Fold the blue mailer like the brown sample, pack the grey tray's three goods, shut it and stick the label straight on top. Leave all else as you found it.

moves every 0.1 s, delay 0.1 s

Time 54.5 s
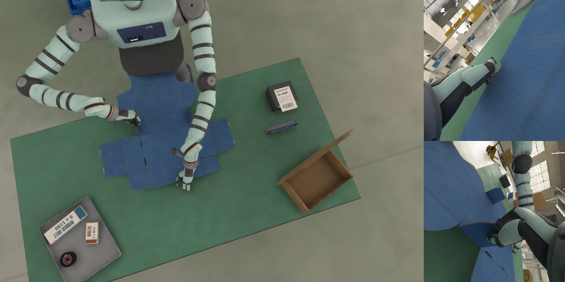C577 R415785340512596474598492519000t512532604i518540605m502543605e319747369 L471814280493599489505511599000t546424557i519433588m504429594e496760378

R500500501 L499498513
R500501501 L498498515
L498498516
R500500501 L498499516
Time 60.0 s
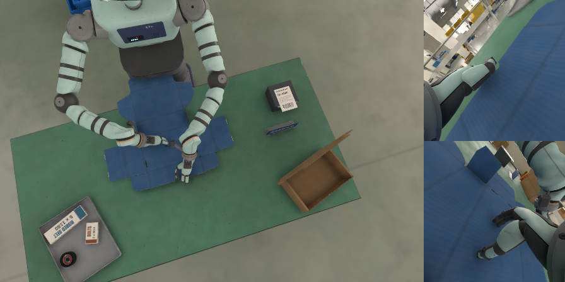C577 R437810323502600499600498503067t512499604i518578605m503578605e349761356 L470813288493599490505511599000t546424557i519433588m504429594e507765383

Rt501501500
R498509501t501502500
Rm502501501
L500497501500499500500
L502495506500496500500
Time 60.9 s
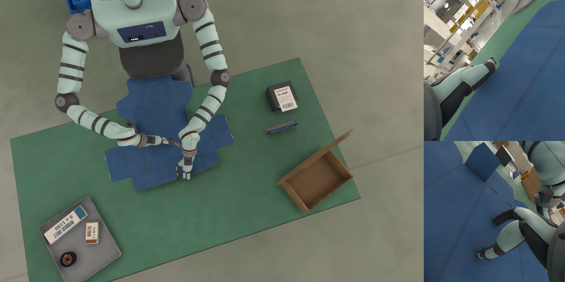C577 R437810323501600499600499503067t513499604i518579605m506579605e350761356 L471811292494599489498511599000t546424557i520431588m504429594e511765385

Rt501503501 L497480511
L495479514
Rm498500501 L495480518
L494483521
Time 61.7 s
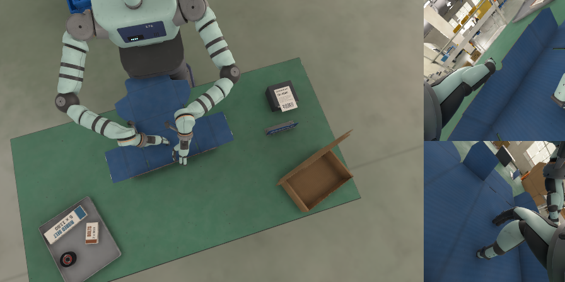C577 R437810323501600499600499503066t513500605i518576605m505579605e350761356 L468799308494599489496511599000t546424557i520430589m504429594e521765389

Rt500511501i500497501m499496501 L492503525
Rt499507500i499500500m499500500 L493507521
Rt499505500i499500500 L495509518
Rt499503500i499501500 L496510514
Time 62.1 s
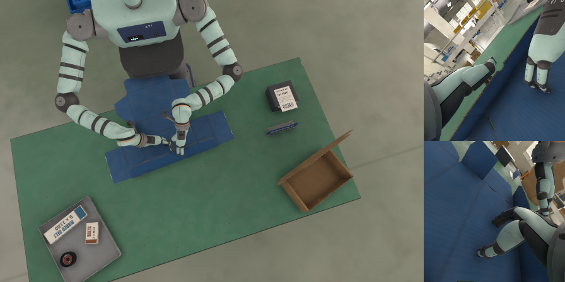C577 R437810323501600499600499503061t513501605i518575606m504576605e350761356 L464800319494599489496511599000t546424557i519429589m504429594e524769394

Rt499502500i500502500m500501500 L497510510
L498510508
Rt499501500m500502500 L498509507i500502500e501503503
Ri499503500 L499507505e501501502
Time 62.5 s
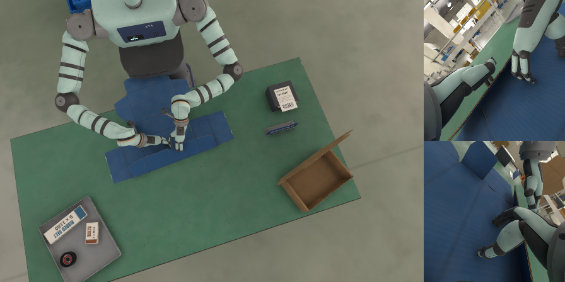C577 R437810323501600500600499503062t514501604i518575605m504576605e350761356 L463804323494599488496512599000t546424557i520429588m504428593e525771396

Li500504500m500503500e500501501
hold
Rt499500501
L500504501502500500500
L503497499502497500500
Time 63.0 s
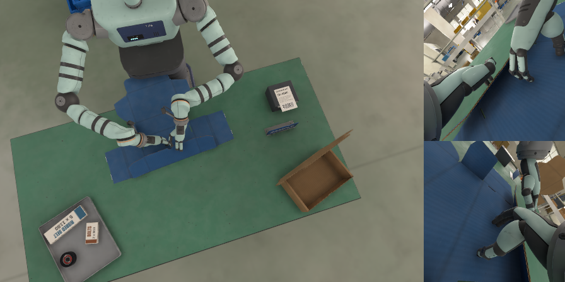C577 R437810323501600500600499503063t513501604i518574606m504578605e350761356 L463804324494599488496512599000t546424557i520428588m504426593e525771396

L507489495501494500500m500504500
L509484487501495500500
L510485480501497500500m500501500
Ri500504500 L510490477
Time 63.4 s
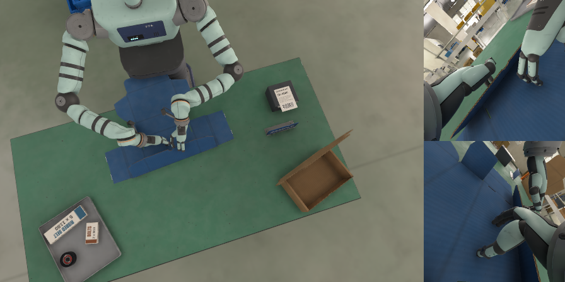C577 R437810323501600500600499503062t513501605i518574606m504578605e351761356 L466799320495599489489511599000t546424557i520431588m504430593e524768393

L510494476
L509496476
R498509500 L509496478
R498505500 L509492481
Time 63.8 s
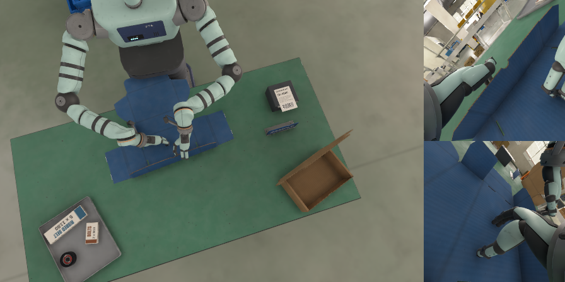C577 R437810323501600500600499503062t513501605i518574606m504578605e351761356 L469797311495599489489510599000t546424557i520432588m504430593e522766391

R499500499 L509485485
R501494494500499499500 L510479492499504499500
R503488489500497499500t499501500i499500500 L511475498500508497500
R505488484500495500500t499499500i500501500 L512481502501512496500
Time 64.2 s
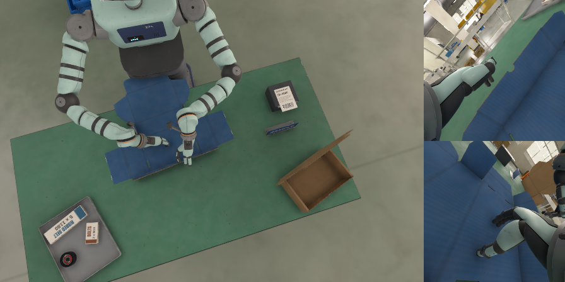C577 R437809320501600500600499504064t513501605i518577606m504578605e352759355 L474790304496599489493511599000t546424557i520432588m504430593e523760389

R507493480499494500500 L511489502501515495500
R508497478499494500500 L512493501501516495500
R508498477500495500500 L512494500501516495500
R507499479500495500500 L512494500501516495500
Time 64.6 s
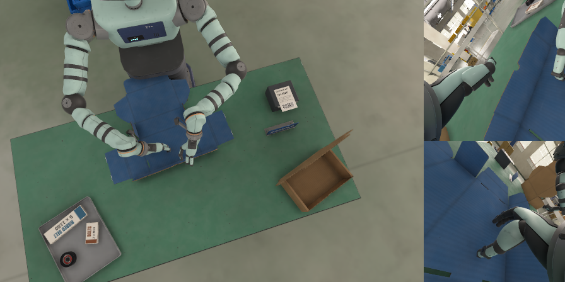C577 R440806311501600500599499513065t512500605i518578606m504578605e364758353 L480785304501600491516509598000t546424557i520432588m504430593e527756390

R506500482499495500500 L511494500501517494500
R503503489 L511495501501517494500
R501506496499499500500 L511496503500516494500
R500507500 L511496503499516493500
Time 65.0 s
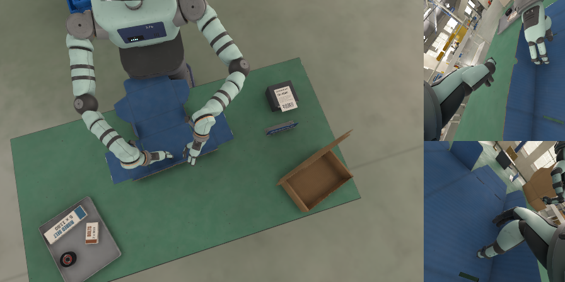C577 R442808304501600500598499519065t512500605i518578606m504578605e373757353 L485784304507599491541505591000t546424557i520432588m504430593e530753391

R499508501 L510496503499516493500
R499509501 L510497502499516494500
R499510502 L511497502499515495500
R498510501t500501500m500501501 L507498501500509496500
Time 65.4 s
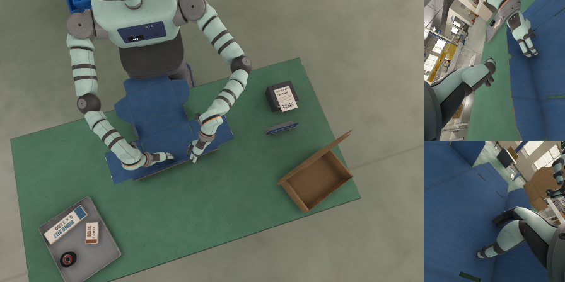C577 R443810304501600500598499519066t513499605i518578606m504578605e374758353 L489782305514598487560502580000t546424557i520432588m504430593e531752392

hold
hold
Rt501502499 L499500499500500500500
Rt501503499i500501499
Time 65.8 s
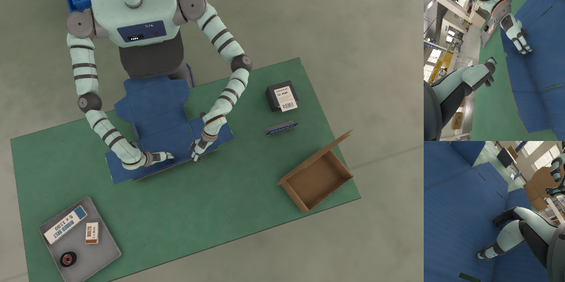C577 R443810304501600499598499519067t512498605i518578606m504578605e375758353 L491782305516598486566500575000t546424557i520432588m504430593e531752392

Rm499502501 Lt502501501i500499502
Lt514511511i499495510m500497503
Lt517532528i499487515m500493507
Rt501503501 Lt501555540i498485513m499488509
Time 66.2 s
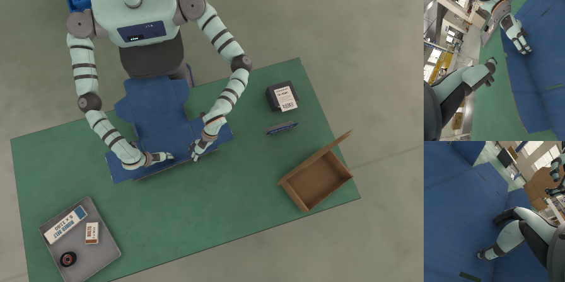C577 R443810304501600499598499519067t513499604i518579605m504579605e375758353 L491782305516598486566500575000t554429564i519428596m504428595e531752392

Ri500500501 Lt465569536i499489506m499484508
Rt501504501m499501502 Lt454556520
Lt461535504i500496499m500494502
hold
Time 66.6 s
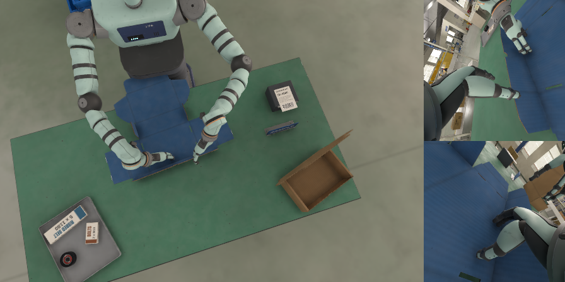C577 R443810304502600499598499519067t513499604i518579606m504578605e375758353 L491782305516598486566500575076t526501606i518414605m503411605e531752392

Rt501505501 Lt492506498
Li500499500
R498510501m498502502 L500500498 B500499501
R498510501501501500500t501506501 L500500497500501500500 B499497503
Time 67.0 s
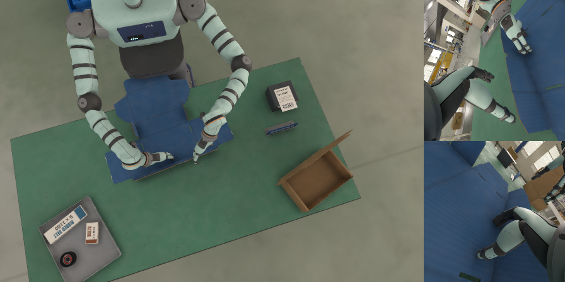C577 R443810304502600499598498519067t513499604i518579606m504578605e375758353 L491782305516598486566500575081t513510603i518410604m503410605e531752392

R498510500501502500500m498503502 L499499497 B499495505
R497510499 L498499496500501500500 B498493507
R497510499500502501500t501507501 L498499494500502500500 B498491509
R497510499500503501500m498503501 L499500493500502500500 B497489511
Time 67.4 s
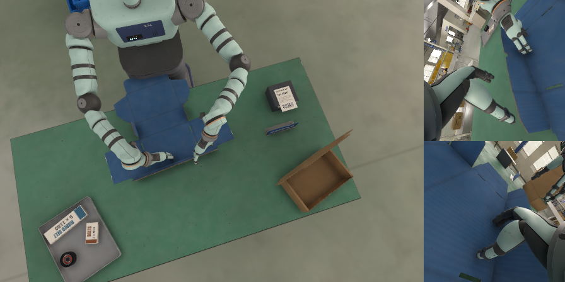C577 R443810304502600499598498519067t513499604i518579606m504578606e374758352 L491782305516598486566500575081t513510603i518411604m503410605e528752393

R497510498501503501500 L499500493500502500500 B497487512
R497510498501503501500m498503501 L499499493500503500500 B497486513
R497510498501503501500 L498499492500503500500 B497486514
R497510498501504501500 L498500491500503500500 B497486515
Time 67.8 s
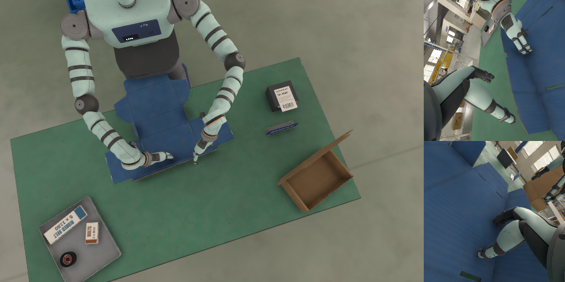C577 R442810304502600499598498519066t512500605i518579606m503579606e372758350 L491782305516598486566500575081t513510603i518411604m503410605e522752395

R498510498500504500500 L499500491500503500500 B497485515
R498510498500504500500 L500500492500503500500 B496485515
R497510497t502506500 L499500492500503499500 B496485515
R497510498501503501500m499502500 L499499492500503500500 B497485514
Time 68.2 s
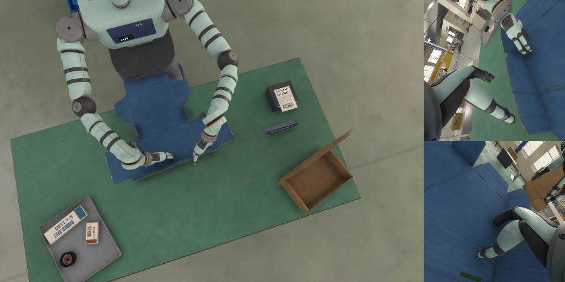C577 R443810304502600499598498519067t512500605i518579606m503579606e369758349 L491782305515598486566500575081t513510603i518411604m503410605e516751397

R498510498501504501500 L499500492500503500500 B497486513
R498510498 L500500492 B497488512
R497510498500503500500t502505501 L500499494500502500500 B497489511
R498510499 L500499495500502500500 B498490510
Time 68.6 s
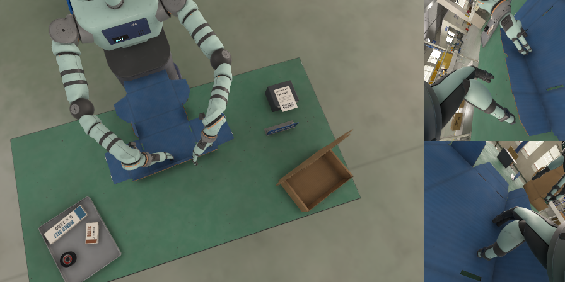C577 R442810304501600500598499519066t513501604i518579606m504580605e367758346 L491782305516598486566500575081t513510603i518411604m503410605e508750398

R498510499501502500500m498500501 L499500496 B498492508
R498510499501502500500t502504501m499499501 L499500497500501500500 B499494506
L500500498 B499496504
hold
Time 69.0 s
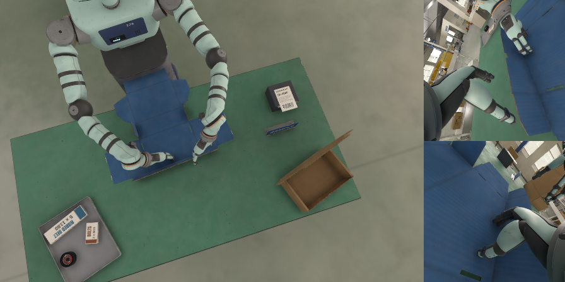C577 R442810304501600500598499519066t513501604i518579606m503580605e367758345 L490782305516598486566500575081t513510603i518411604m503410605e505750398

Rm499498502
hold
Rt502504501
hold
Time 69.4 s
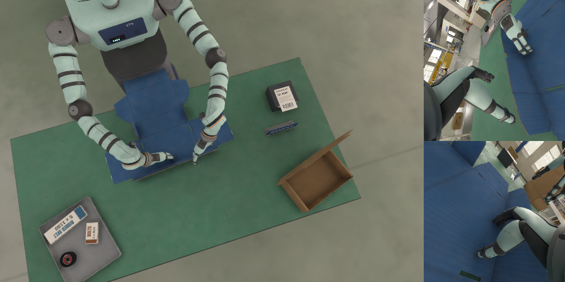C577 R442810304501600499598499519066t513500605i518579606m504580605e366758345 L491782305516598486566500575081t513510603i518411604m503410605e505750399

hold
hold
R500500500500500500500t501503500 L511506491495500496500t500492501i500504501m500505500
Rm498498501 L521513483491499494500t500491501i500509501m500510500
Rt500501500m499498500 L517519487t500492501i500507501m500506500
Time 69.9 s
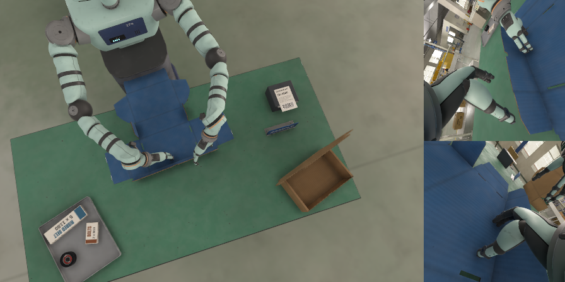C577 R442810304501600499598499520065t513502605i518579606m503579606e366758345 L493783303518597483566501575081t513508604i518412605m503411605e504750398

R498500502t499498500 L509524496498500500500i500505500m500506500
L503526502501500503500t500495500m500502500
Rt499498499m500499499 L499526505504500504500t500486500i500508501m500505500
Rt499498499 L497523508504500504500t500497500i500502500m500502500
